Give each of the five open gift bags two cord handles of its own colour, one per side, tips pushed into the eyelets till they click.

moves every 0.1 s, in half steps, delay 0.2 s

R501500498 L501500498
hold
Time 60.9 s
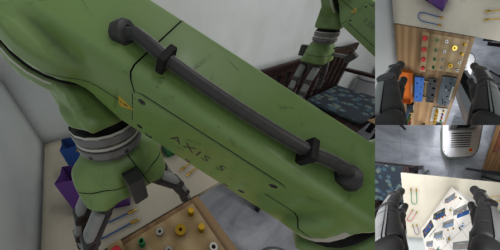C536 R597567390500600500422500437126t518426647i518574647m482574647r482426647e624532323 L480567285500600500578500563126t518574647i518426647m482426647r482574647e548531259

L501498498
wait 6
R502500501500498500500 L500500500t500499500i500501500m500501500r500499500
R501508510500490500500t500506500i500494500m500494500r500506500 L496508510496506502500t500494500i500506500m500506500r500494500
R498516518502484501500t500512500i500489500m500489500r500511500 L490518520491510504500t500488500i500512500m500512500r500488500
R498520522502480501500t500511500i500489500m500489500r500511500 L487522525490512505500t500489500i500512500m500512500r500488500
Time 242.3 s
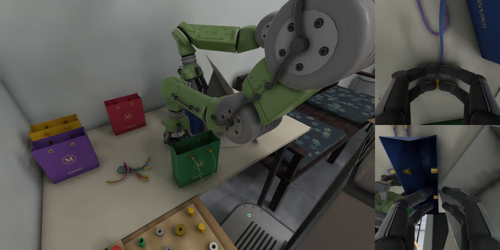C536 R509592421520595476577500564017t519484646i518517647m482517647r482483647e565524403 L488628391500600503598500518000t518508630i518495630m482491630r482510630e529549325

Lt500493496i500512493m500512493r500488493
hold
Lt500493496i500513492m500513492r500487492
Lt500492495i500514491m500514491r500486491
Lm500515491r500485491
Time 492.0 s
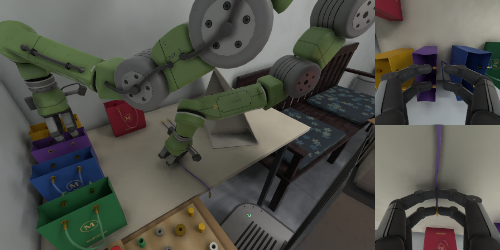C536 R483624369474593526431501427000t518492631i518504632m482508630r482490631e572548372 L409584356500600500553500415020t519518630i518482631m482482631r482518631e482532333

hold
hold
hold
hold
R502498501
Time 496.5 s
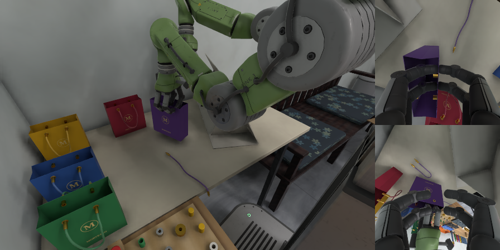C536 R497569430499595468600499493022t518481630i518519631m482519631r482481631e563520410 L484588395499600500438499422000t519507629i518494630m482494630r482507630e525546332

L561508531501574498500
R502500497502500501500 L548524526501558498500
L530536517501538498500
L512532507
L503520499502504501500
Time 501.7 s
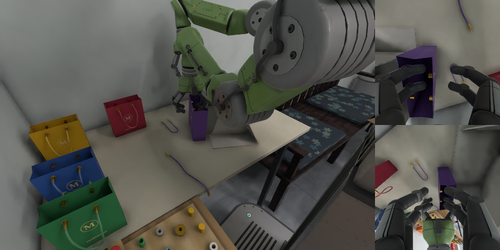C536 R498571434504595469599499513031t518474646i518522646m482521646r482478646e560517412 L501595405500600500401500488043t518530631i518471630m482471631r482529631e528547333

L503494499
L501478498
L498458496
L488442493500496500500
L474444488
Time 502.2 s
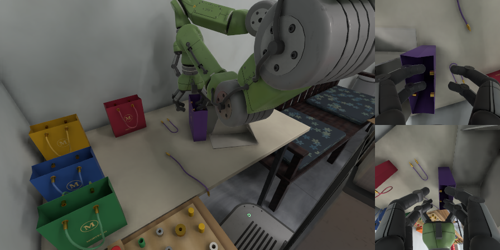C536 R497571434504595469599499513029t518477646i518522646m482523646r482478646e560517412 L501592405500600501401500488043t518530631i518471630m482471631r482529631e528547334

L457470482498494499500
L443494478498492499500
L438506478497490501500
L437508479499490502500
L440512483500490500500
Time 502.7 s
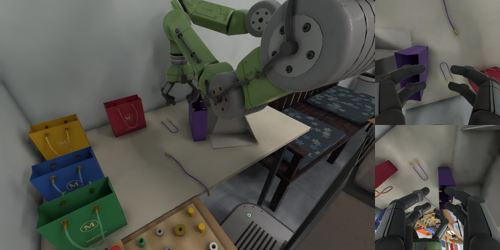C536 R498571434504595469599500513029t518477646i518522646m482523646r482478646e560517412 L491584401501600500402501483043t518530631i518471630m482471631r482529631e526543335

R503498495 L443516490500488500500
R509500486 L449522498499486502500
R512502477 L456526510499486502500
R519504467 L468530520502486501500
R521504459 L478532527502486501500
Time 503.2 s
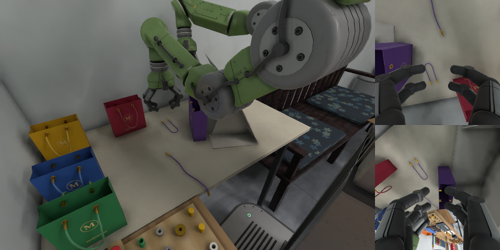C536 R498571433504595469599500513029t518477646i518522646m482523646r482478646e561518412 L475589399501600499404501472043t518530631i518471630m482471631r482529631e520543337

R522506457 L485530528502488501500
R522506457 L491528530502490501500
R524508458500500500500 L495528530503490499500
R523510460 L497528531503490499500
R522512462 L500528531500490500500
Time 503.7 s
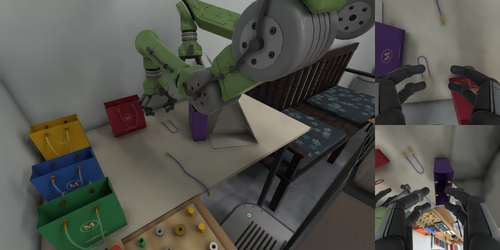C536 R503573422504595470599500513029t518477646i518522646m482523646r482478646e567522405 L469597406501600500408501461043t518530631i518471630m482471631r482529631e515543344

R522514465 L503528533500492500500
R522516469 L506528532502492501500
R522516473 L508526531502494501500
R521518475 L512526529501494503500
R519518477 L514526530501494503500
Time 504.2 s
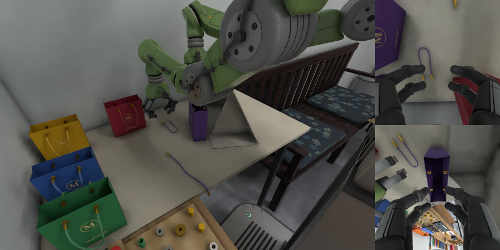C536 R509577413504595470599500512029t518477646i518522646m482523646r482478646e575527399 L469606415502600500412502453043t518530631i518471630m482471631r482529631e512542350

R520518480 L517526530502494501500
R516516482499502502500 L518526531502496501500
R514514485 L518526528502496501500
R511510490500500500500 L518526528500496500500
L516528527500496500500
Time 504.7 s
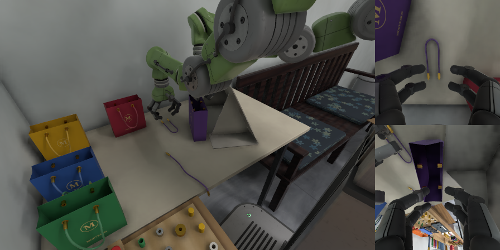C536 R513582408503595469599501512029t518477646i518522646m482523646r482478646e580532395 L473613423501600500414501449043t518530631i518471630m482471631r482529631e511540356

L512526522501496503500
L509524513
L503518502
hold
hold
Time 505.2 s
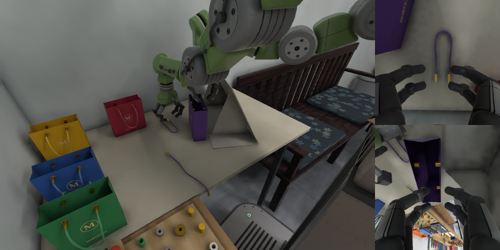C536 R514583407503595469599500512029t518477646i518522646m482523646r482478646e582533394 L476621429500600499415500447043t518530631i518471630m482471631r482529631e511537363

L501498498
hold
hold
hold
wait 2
L500498496
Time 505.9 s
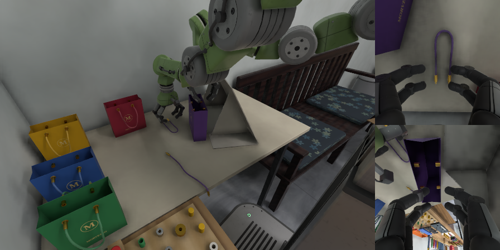C536 R514583407503595469599500512029t518477646i518522646m482523646r482478646e582533394 L476621429500600500415500447043t518530631i518471630m482471631r482529631e511537363

hold
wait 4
R505504496t500504500i500496500m500496500r500504500 L503502499499498502500t500493500i500505500m500505500r500495500
R509512496500498500500 L502506501498494503500
R512520496t500504500i500496500 L502512501497494505500i500505500m500505500r500495500
R509526496t500504500i500496500m500496500r500504500 L503516502496494507500t500498500i500505500m500505500r500495500
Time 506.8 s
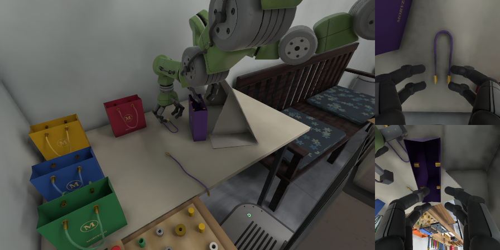C536 R514583407503595469599500512028t518478646i518522646m482522646r482478646e582533394 L476622429500600499416499446041t518528631i518472630m482471631r482528631e511537363

R507528497t500504500i500496500m500496500r500504500 L505518503497494505500t500499500i500505500m500505500r500495500
R504526498t500504500i500496500 L503516502500496504500t500499500i500505500m500505500r500495500
R501522498t500504500i500496500m500496500r500504500 L503512499t500497500i500505500m500505500r500495500
R501516498t500504500i500496500m500496500r500504500 L502510497t500497500i500505500m500505500r500495500
Rt500504500i500496500m500496500r500504500 L501506498500500500500t500496500i500505500m500505500r500495500
